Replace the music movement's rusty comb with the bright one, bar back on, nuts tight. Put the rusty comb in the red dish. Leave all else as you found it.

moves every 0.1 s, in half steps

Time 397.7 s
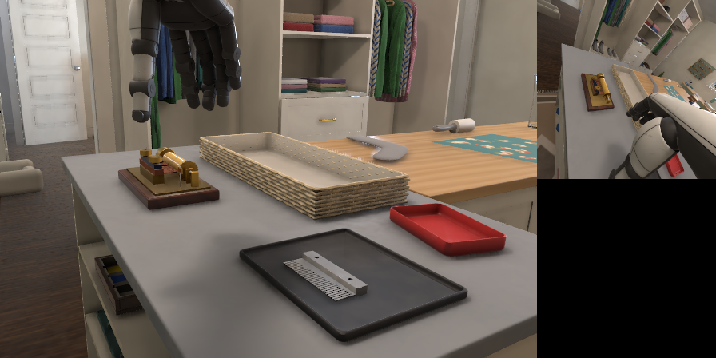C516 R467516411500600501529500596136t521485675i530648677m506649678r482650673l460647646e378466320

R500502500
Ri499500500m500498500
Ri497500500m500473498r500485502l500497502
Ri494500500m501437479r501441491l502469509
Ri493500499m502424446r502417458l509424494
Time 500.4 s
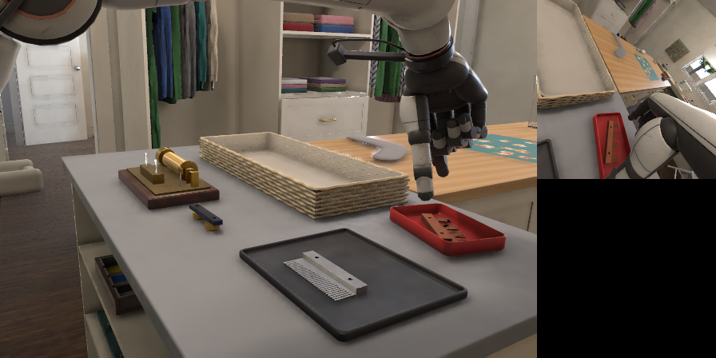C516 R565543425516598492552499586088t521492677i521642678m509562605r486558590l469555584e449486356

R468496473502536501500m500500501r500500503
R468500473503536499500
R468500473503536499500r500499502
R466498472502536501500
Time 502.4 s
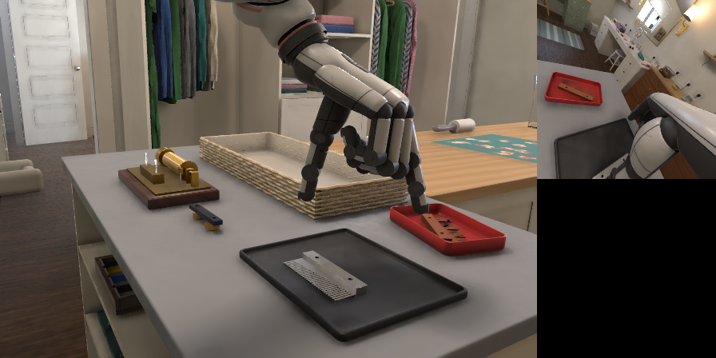C516 R531543394500600496592498461088t521492677i521641678m509562606r486557594l470555584e415467346

R472510473501538503500
R474520477501538503500
R478526480502538501500
R480534484502538501500
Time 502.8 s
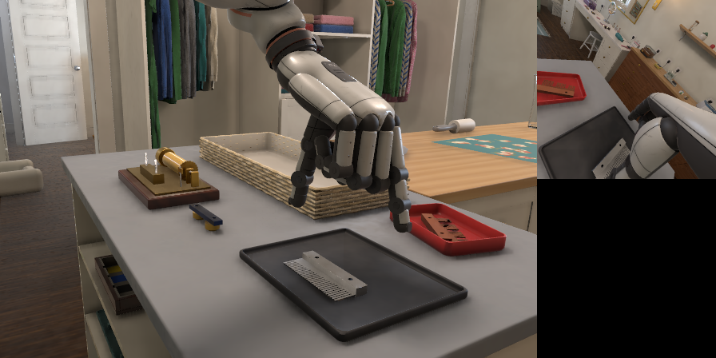C516 R526546390499600499577500436088t521492677i521641678m509562606r486557594l470555584e416468347

R483538486500538500500
R486538488500534500500
R486536488500530500500
R488528489500526500500
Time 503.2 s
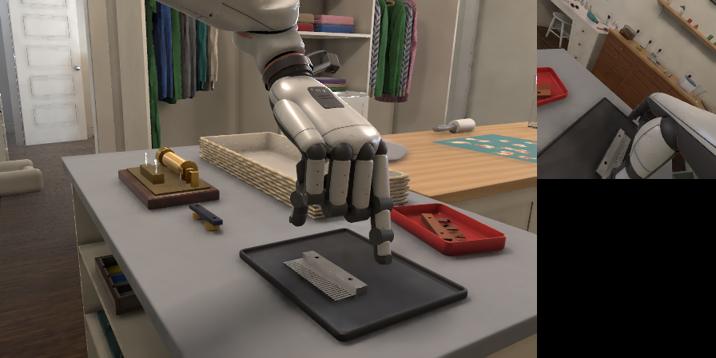C516 R523552387500600500560500420088t521492677i521641678m509562606r486557594l470555584e419469350

R492518494500518500500
R495508497
R497504498499502502500
hold
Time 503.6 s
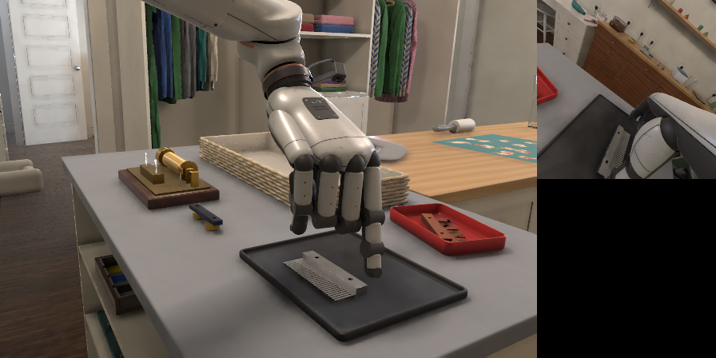C516 R522555386500600500551500414088t521492677i521641678m509562606r486557594l470555584e421470351

hold
hold
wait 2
R501504498
hold
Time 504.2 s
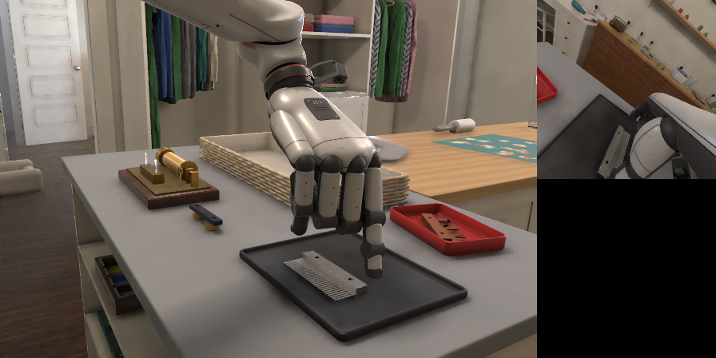C516 R522556386500600500551500414088t521492677i521641678m509562606r486557594l470555584e421470352

hold
hold
R498512506
R498524511500502500500
R499530509
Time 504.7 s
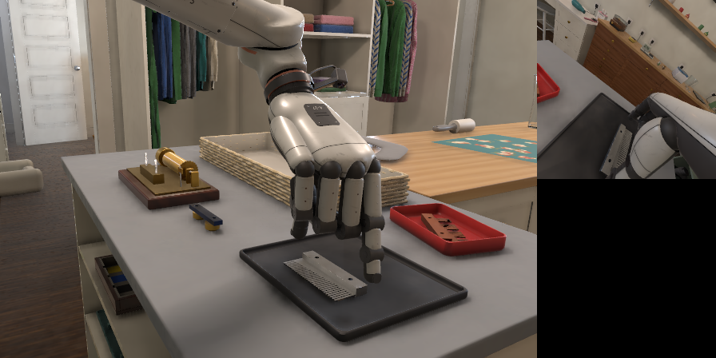C516 R522557387500600500551500414088t521492677i521641678m509562606r486557594l470555584e422471353

R498526503
R497524501
R498522499503502499500
R498514499
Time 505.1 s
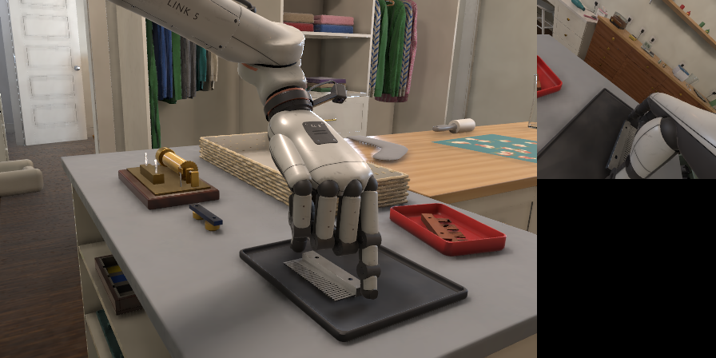C516 R522564388500600500549500413088t521492677i521641678m509562606r486557594l470555584e423472354

R498504499500500500500
R498500499
Rt500501500i500499500
Rt500507500i500493500
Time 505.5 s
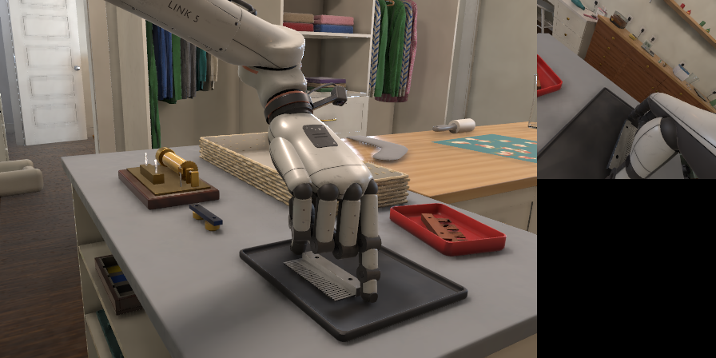C516 R522564388500600500550500413088t521492677i521641678m509562606r486557594l470555584e424472354

Rt500510499i500490499
Rt500509499i500491499
Rt500498500i500502500
Rt500504502i500496502m500500498r500501498l500500499
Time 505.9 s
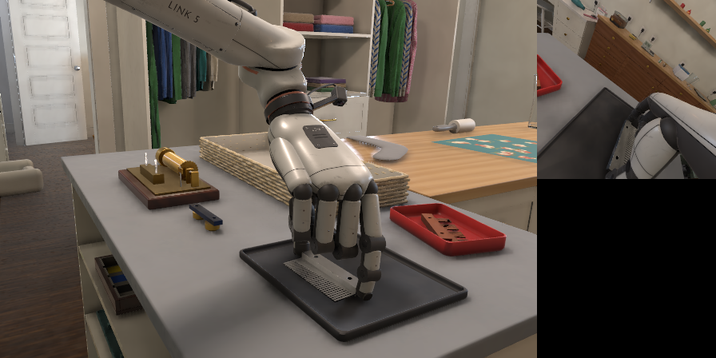C516 R522564388500600500549500413077t521499676i521633677m509562606r486557594l470555584e424472354

Rt500512502i501488502m500499495r500500496l500500496
Rt500521501i501479501r500500496l501501496
Rm500500495r500500496l501501496
Rm500500495r500500496l501501496
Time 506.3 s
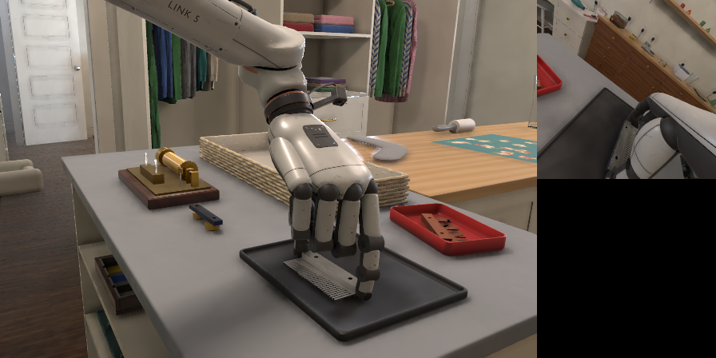C516 R522564388500600500549500413074t521500677i521632679m509561600r486557589l470556580e424472354

Rt501519501r500500496
Rm500500496r500501496l500501497
Rm500500496r500501496l500501497
hold
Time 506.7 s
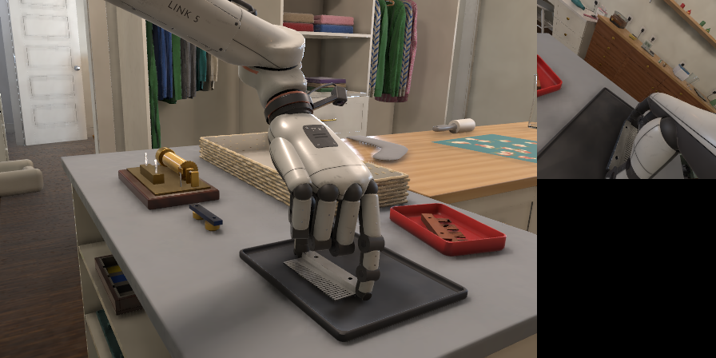C516 R522564388500600500549500413075t521501677i521632679m509561594r486558584l470558576e424472354

Rm500501496r499501496l500501497
hold
hold
R498490499m500502498r500502499l500501499
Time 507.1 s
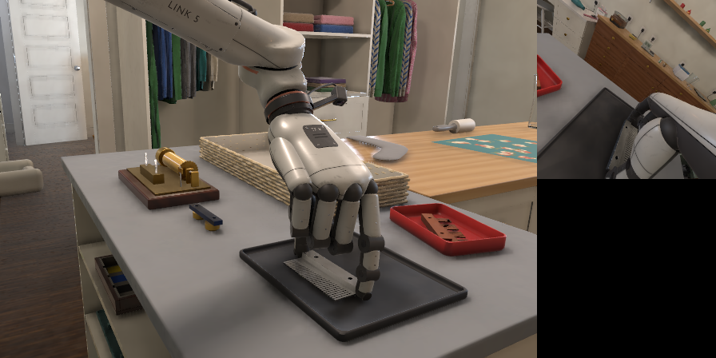C516 R522564388500600500549500413075t521500677i521632679m509562591r486558581l469559573e424472354

R497478501500498500500
R495472504500492500500
R493472507500484500500r499502499
R490466510500476500500
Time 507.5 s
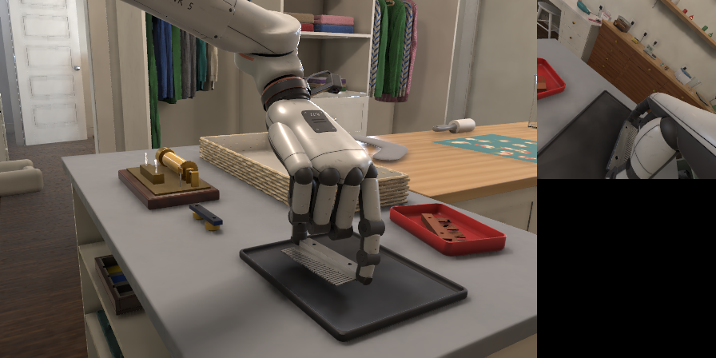C516 R521559389499600500555500416076t521500677i521632679m509564589r486560580l469559572e421470352

R485458514501472498500
R483454517501468498500
R482452519500464500500
R481456521500464500500
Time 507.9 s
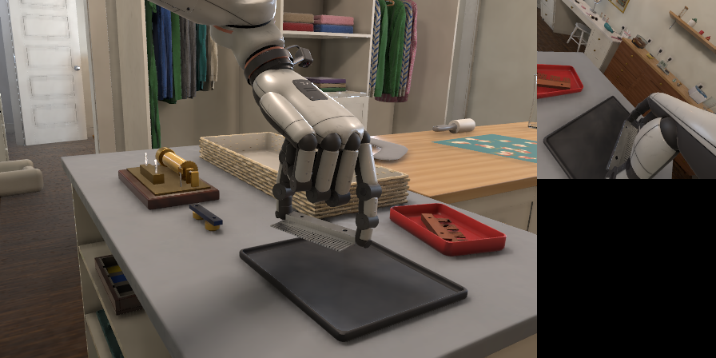C516 R518549393500600500574500432076t521500677i521632679m509564589r485561579l469560572e413467347

R479464524500464500500
R475474529502464501500
R469482534503464499500
R467492538503464499500
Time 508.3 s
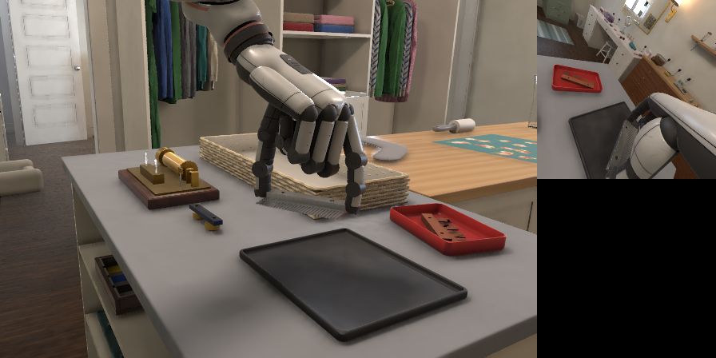C516 R514543398500600500588500452076t521500677i521632679m509564589r485561579l469560572e406465341

R464498541501464498500
R463502543500464500500
R464500541502464501500
R466500542502464501500
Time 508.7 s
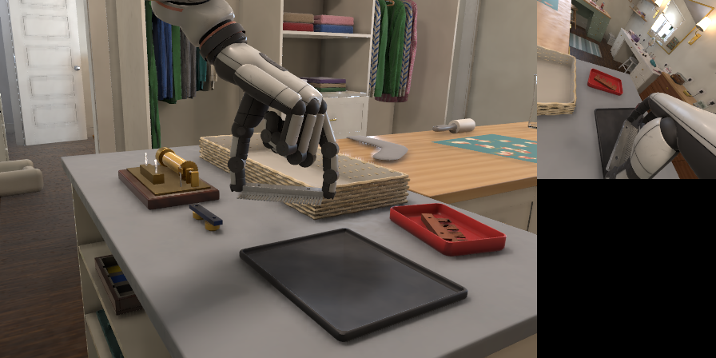C516 R506543409500600499598500481076t521500677i521632679m509564589r485561579l469560572e401464338

R464500541503464499500
R464502541503466499500
R464500541502466501500
R466500542502464501500
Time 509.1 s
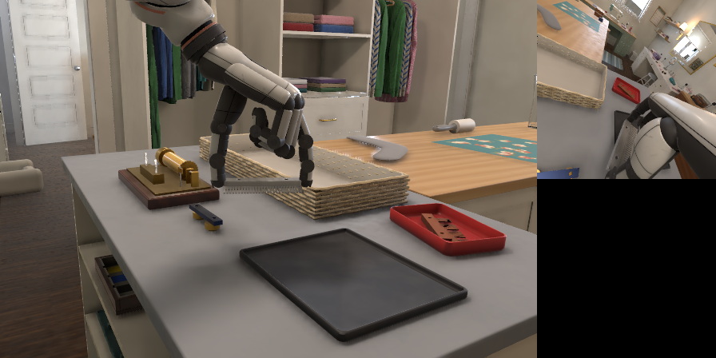C516 R498543418501600499600500509076t521500677i521632679m509564589r485561579l469560572e398464335

R466500542503464502500
R464500541503464502500
R464500541502464501500
R465500544503464499500
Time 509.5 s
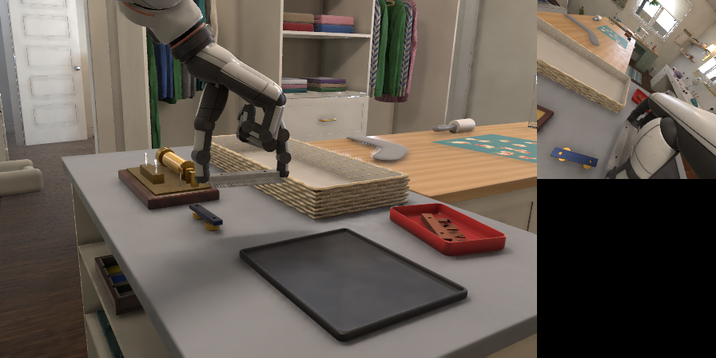C516 R490543428500600499593500536076t521500677i521632678m509564589r485561579l469560572e397464333

R465500544503464499500
R466500542502464501500
R466500542502464501500
R466502542503464502500
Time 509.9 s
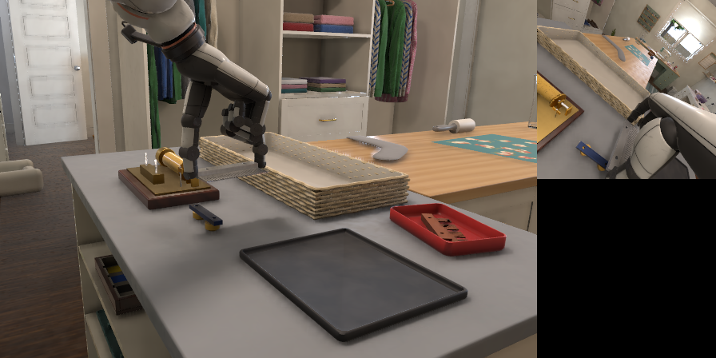C516 R483543438501600499580500560076t521500677i521632678m509564589r485561579l469560572e397464334

R464502541503464502500
R467500541502466501500
R466500542502464501500
R465500544501464503500
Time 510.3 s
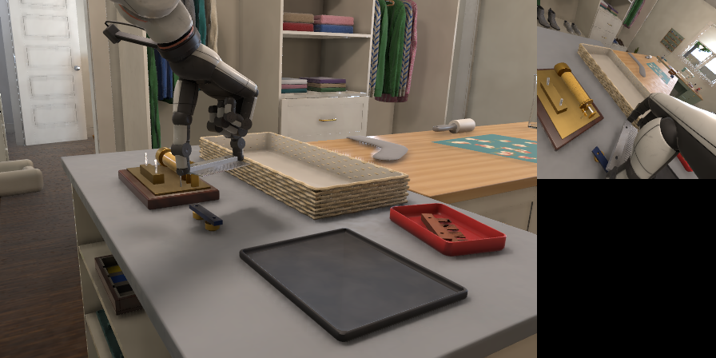C516 R475543447501600499560500580076t521500677i521632678m509564589r485561579l469560572e399464336

R465502544502464504500
R463500543503464502500
R467500541502464501500
R467500541501464503500
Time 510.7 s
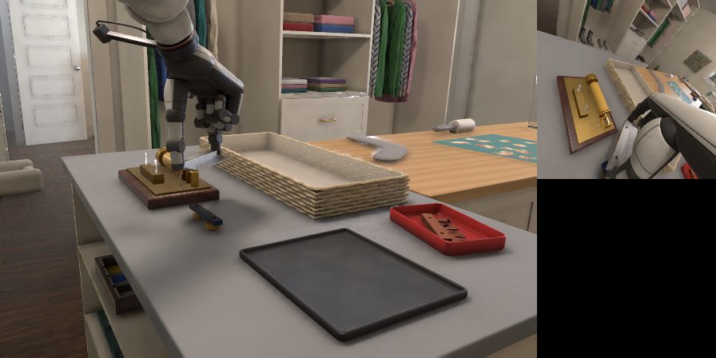C516 R468542457501600500536500593076t521500677i521632678m509564589r485561579l469560572e402465341

R465502544502464504500
R463502543503464502500
R463502543502464501500
R466502542501464503500
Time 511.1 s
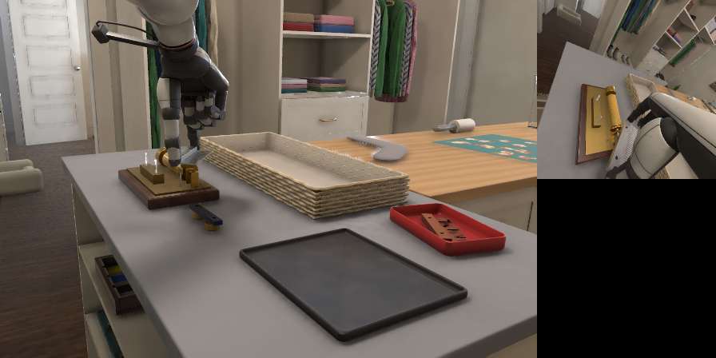C516 R460543466502600500509500600076t521500677i521632678m509564589r485561579l469560572e406466348

R466500542501464503500
R464500541501464503500
R464500541501464503500
R466502542501464503500
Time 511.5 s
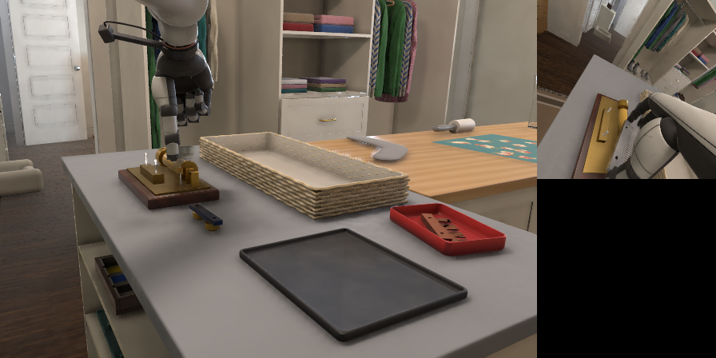C516 R453542476501600500481501598076t521500677i521632678m509564589r485561579l469560572e411469357

R463502543502466504500
R468502536501468503500
R473500532502470501500t502519501
R481506524502478501500
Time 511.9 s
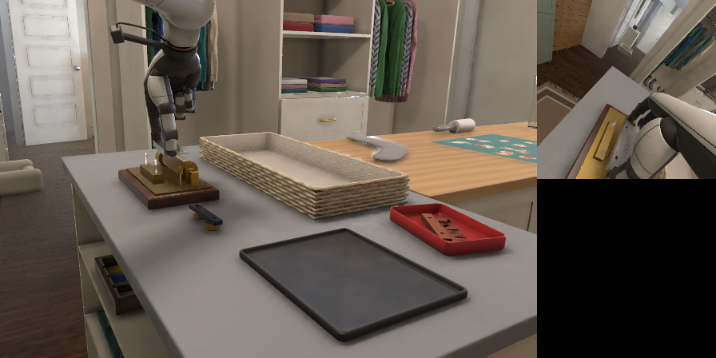C516 R446543485501600500457500590076t522500677i521632678m509564589r485561579l469560572e415474367

R486510513501486503500
R495508504501492503500
hold
hold
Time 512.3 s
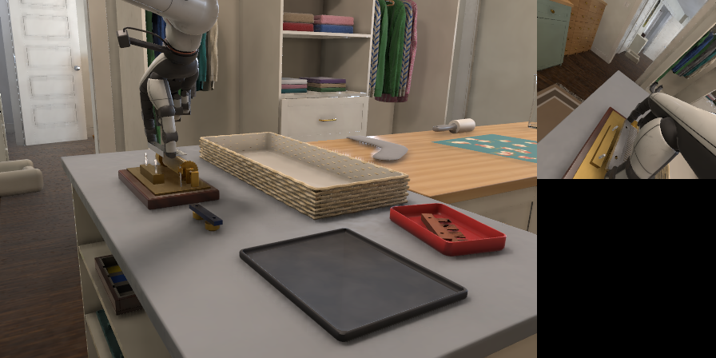C516 R444544487500600500450500587076t523500677i521632678m509564589r485561579l469560572e416476371

hold
hold
hold
R499500497
Rt500519501
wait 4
R501500496
hold
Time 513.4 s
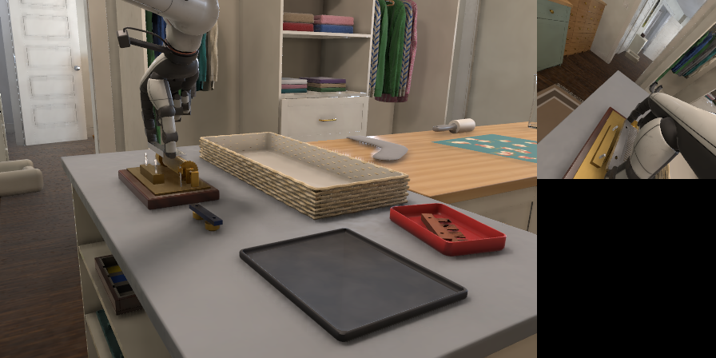C516 R444544487500600500450500587076t522500677i521632678m509564589r485561579l469560572e416476370

Rt499519500
hold
hold
R488498492
R479498485500498500500
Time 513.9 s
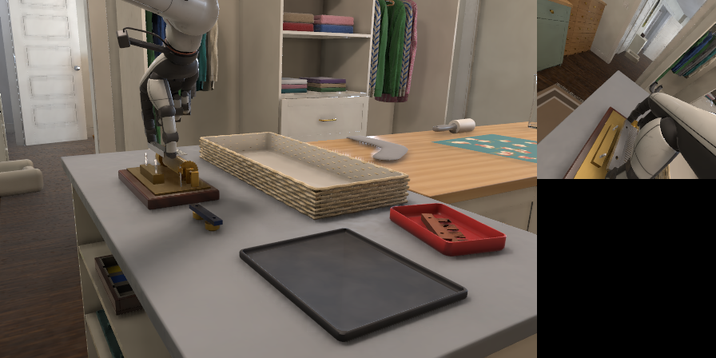C516 R444544486500600500450500587076t521500677i521632678m509564589r485561579l469560572e416475370

R479500485
R485506490
R492506494
hold
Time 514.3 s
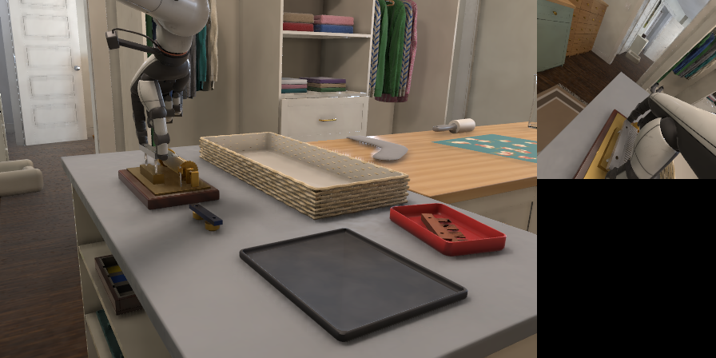C516 R440545484500600500450500586076t521500677i521632678m509564589r485561579l469560572e414474367

hold
hold
R501500498
R501502498
R501506498
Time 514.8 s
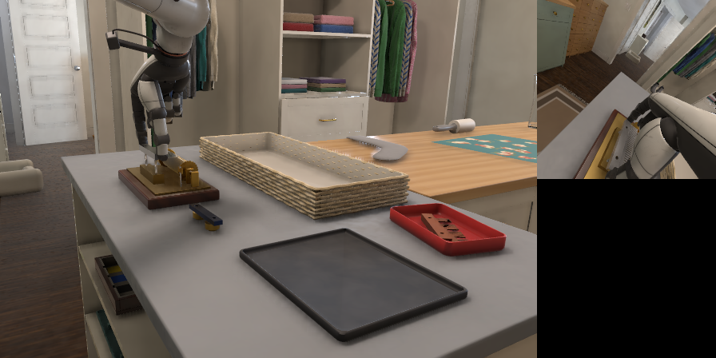C516 R440545484500600500450500586076t521500677i521632678m509564589r485561579l469560572e414474367

R499508497
R499510497
R499510497
R501512498
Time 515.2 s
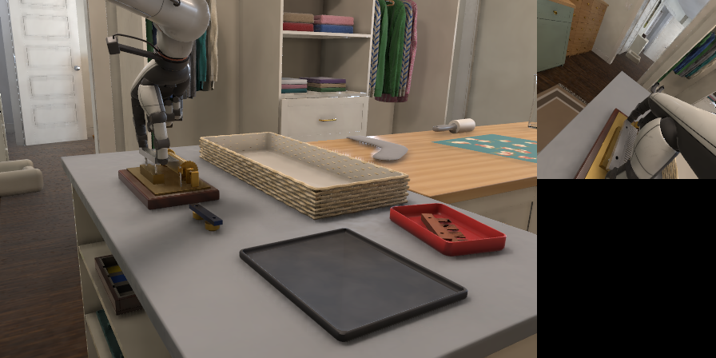C516 R440547484500600500450500586076t521500677i521632678m509564589r485561579l469560572e414474368

R501512498
R499512497
R499510497
R499510497
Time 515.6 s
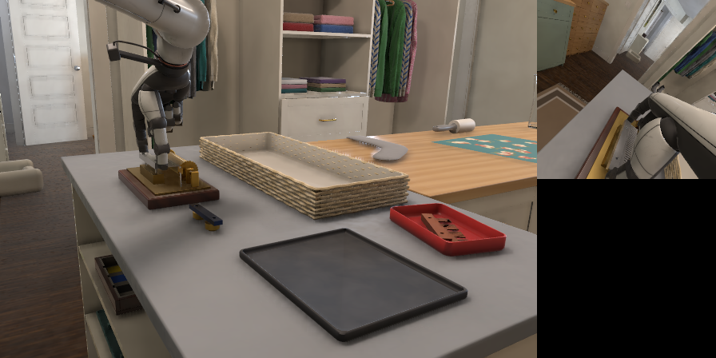C516 R440550484500600500450500586076t521501677i521632678m509564589r485561579l469560572e414474368

R501510498
R501512498
R499512497
R499512497
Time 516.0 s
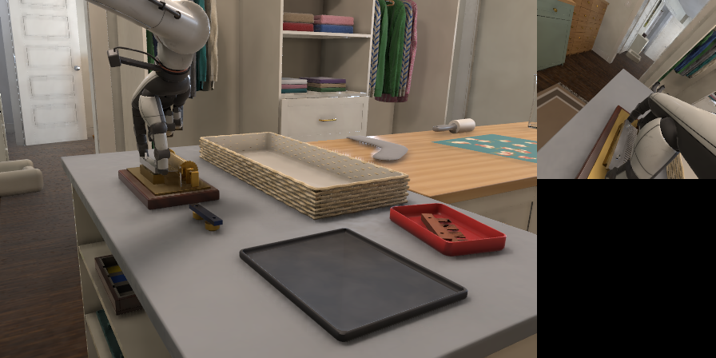C516 R440552484500600500450500586076t522501677i521632678m509564589r485561579l469560572e414474368

R499510497
R499500497
hold
hold
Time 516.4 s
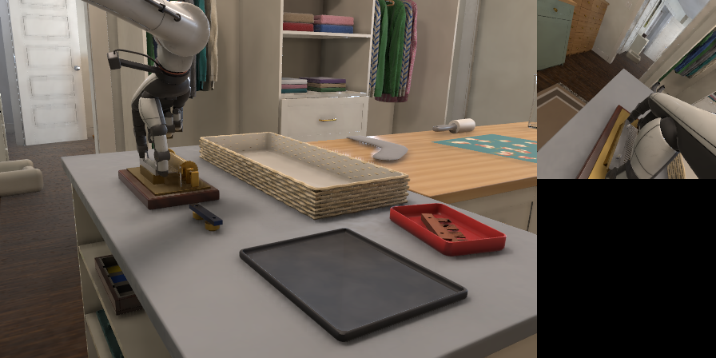C516 R440553484500600500450499586076t521501677i521632678m509564589r485561579l469560572e414474368

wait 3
Rt500518501i501482501
Rt500509501i500492501
Rt500499500i500501500
hold
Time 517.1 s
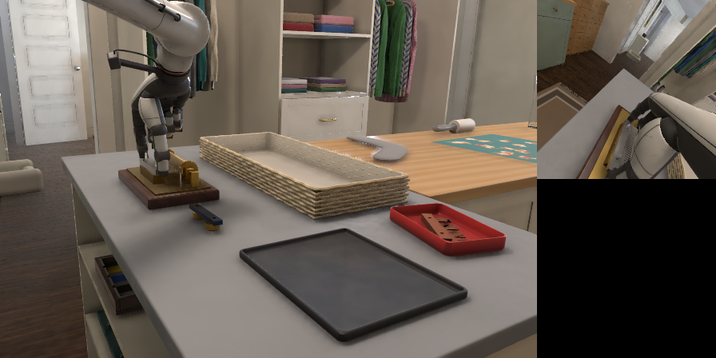C516 R440553484500600500450499586078t521499677i521633678m509564589r485561579l469560572e414474368

Rt500499500i500501500
Rt500498500i500502500
Rt500497500i500503500
Rt500494500i500505500m500498507r500499502l500499502
Rt500496500m500497510r500497509l501497507
R501502498m500498511r500498506l501498505
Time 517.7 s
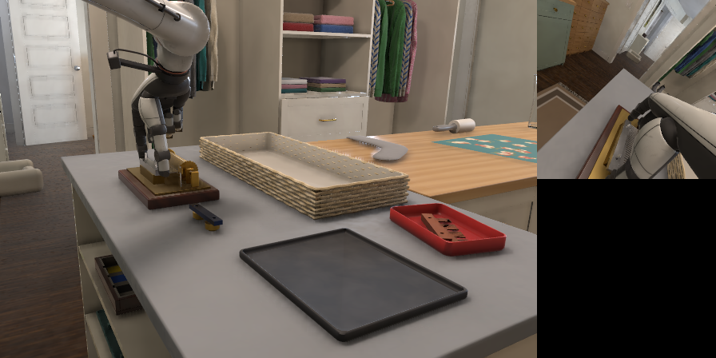C516 R440553484500600500450500586086t521493677i521640678m509562595r486559583l469558575e414474368

Rm500500509r501496506l501498507
Rr501497505l501499506
Rm500501503l501499506
R498488499m500500502r500500503l501500503
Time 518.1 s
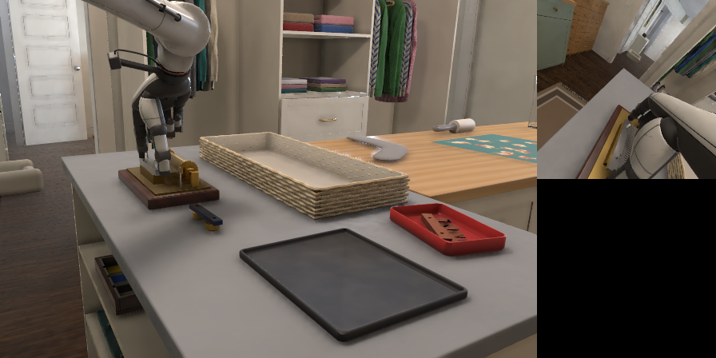C516 R440553484500600500450500586087t521493677i521640678m509562604r486556590l470556583e414474368

R498470499t500501500r499502503
R509458487m500500501
R524460468t500505501i500496501m500500499r500501500l500500499
R542472446t500503500i500498500m500501500r500500501l500499500
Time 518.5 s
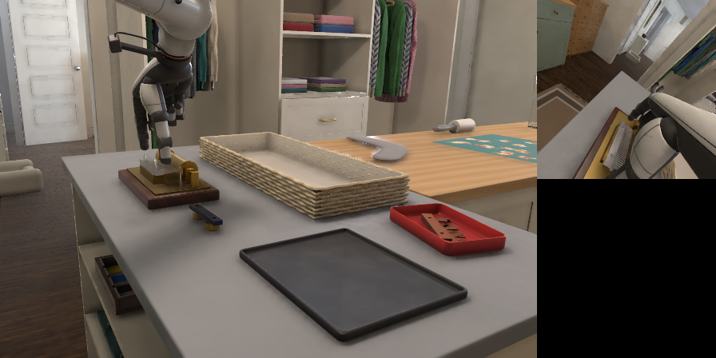C516 R443545481500600501450499586084t521494677i521639678m509562605r486557593l470556584e414473366

R556490427t500502500
R563500419t500506501i500495501m500500498r500501498l500500498
R564502418499498502500t499500500i500501500m500499500r500501500l501500500
R563502419t500504501i500497501m500500499r500500499l501500499
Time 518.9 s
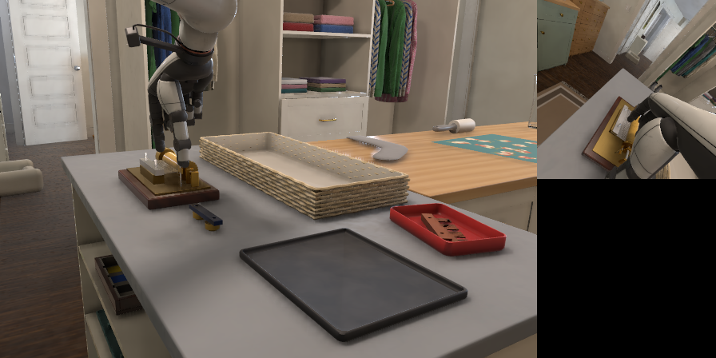C516 R455544465499600502449498586077t521500678i521635679m509562604r486558592l470555583e415470357

R564502418t500497499i500502499m500500501r500500502l500500502
R564504418t500501500i501500500r500500501l500500501
R563506419497498498500t500505501i500496501m500500497r500500497l500501498
R553522430t500498499i500500499m500500501r500499500l501500500
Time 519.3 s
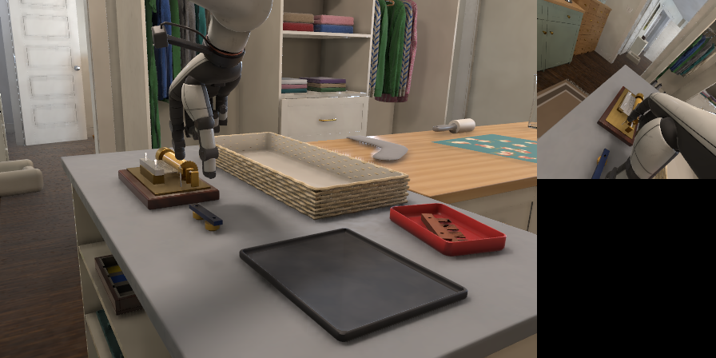C516 R469544448500600502449498586077t521500677i521635679m509562604r486557593l470556584e416469351

R541542443t500501500i500499500m500500501r499500500
R530550460t500504500i500496500m500500498r500501498l500500498
R519544476t500497500i500502500m500500501r500500501l500500501
R508530488i500503499l500500501
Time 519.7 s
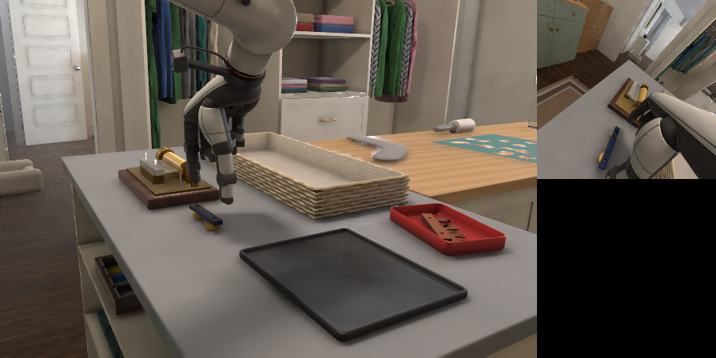C516 R476553439500600501448499586073t521502677i521632679m509562603r486557592l470556583e419469350

hold
hold
R498500499
hold
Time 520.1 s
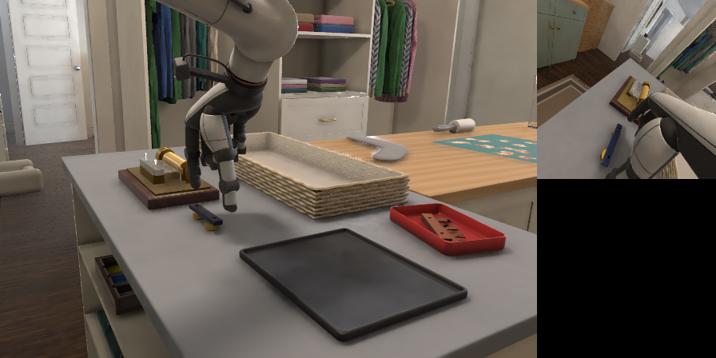C516 R477554438500600500448500586081t521497677i521636678m509562606r486557594l470555585e419469351

hold
R491512496500498500500
R485524494500496500500
R487530494
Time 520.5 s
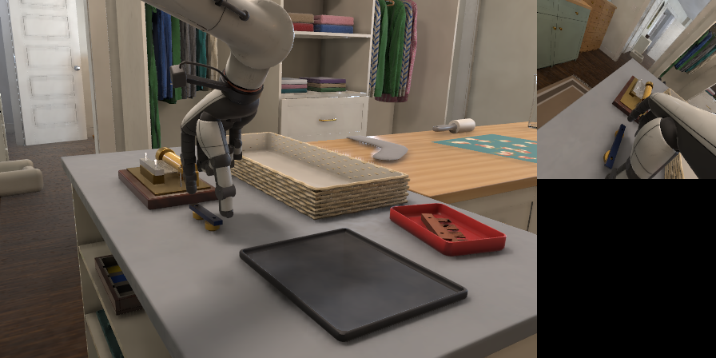C516 R475558438500600500447500585081t521497677i521636678m509562606r486557594l470555585e419469350

R493528495
R497526498
R498524499
R498516499
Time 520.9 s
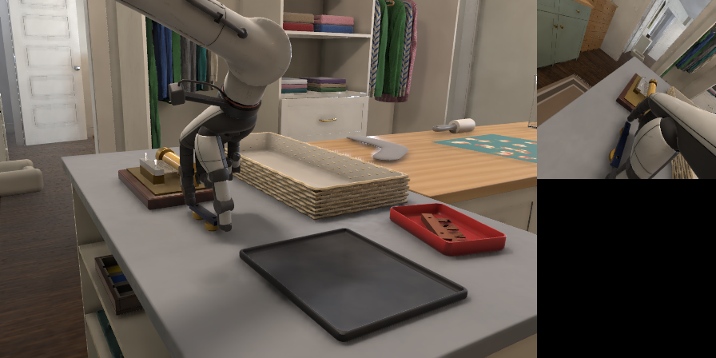C516 R474563437500600500447500585081t521497677i521636678m509562606r486557594l470555585e420470351

hold
hold
Rt500501500i500497500
Rt500506500i500492500
Rt500510500i500488500
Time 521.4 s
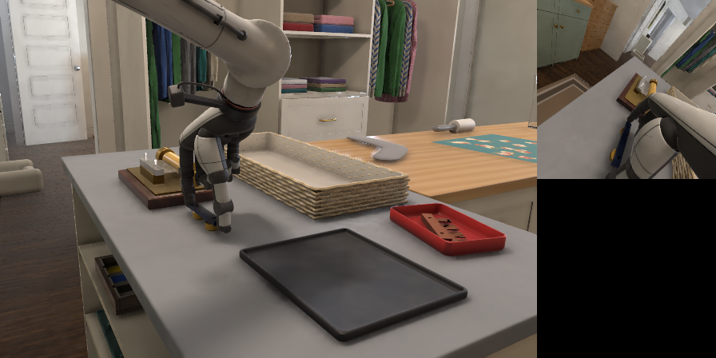C516 R474563437500600500447500585079t521497677i521634678m509562606r486557594l470555585e420470351

Rt500510500i500490500
Rt500500499i500499500
Rt500501500i500497500m500500498r500500499l501500499
Rt500506501i500492501m500499495r500500496l501500496
Rt501511501i501489501
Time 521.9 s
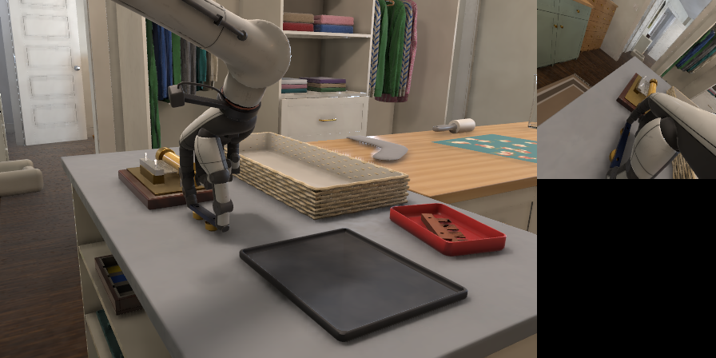C516 R474563437500600500447500585069t521504677i521625678m509562603r486557592l470556583e420470351

Rm500500495r500500496l501501496
Rt501513500i501488500m500500495r500500496l501501496
Rt500513500r500500496
Rm500500496r500501496l500501497
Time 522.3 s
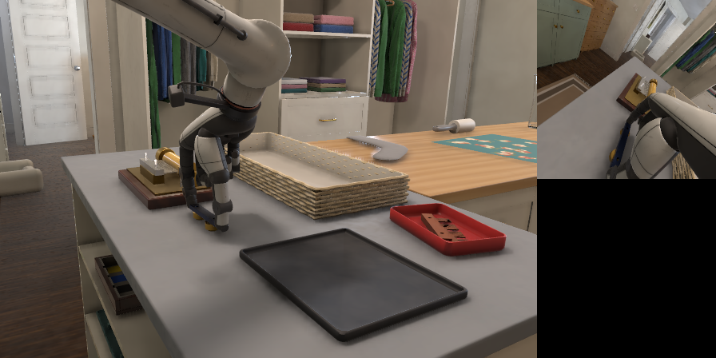C516 R474563437500600500447500585067t522505677i522625678m509561597r486557587l470557578e420470351

Rm500500496r500501496l500501497
hold
Rm500501496r499501496l500501497
hold
